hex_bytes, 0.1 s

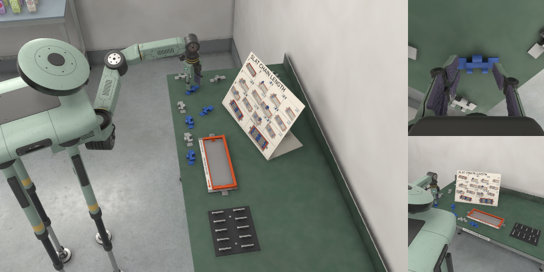R -63 1422 1698, 0 100 0, -69 0 -72, 56. Base. Camera 2349, 0 73 68, 100 1 0

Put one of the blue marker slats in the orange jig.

800800800800800800888800800800
